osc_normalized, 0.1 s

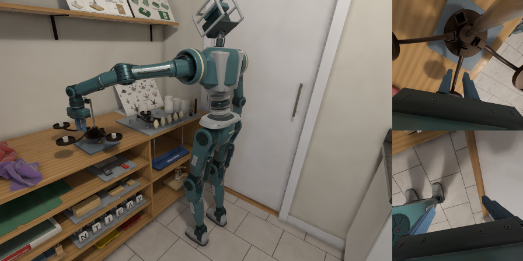R 83 -329 482, 0 0 -100, 0 -100 0, 110. L 414 656 937, 2 -1 -100, -93 -38 -1, 25. Base. Camera -727 1040 1421, 60 -69 -41, -74 -67 5

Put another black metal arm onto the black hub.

[0.000, 0.000, 0.000, 0.000, 0.000, 0.000, -1.00, -0.001, -0.002, 0.176, 0.000, 0.000, 0.000, 0.55, 0.000, 0.000, 0.000]
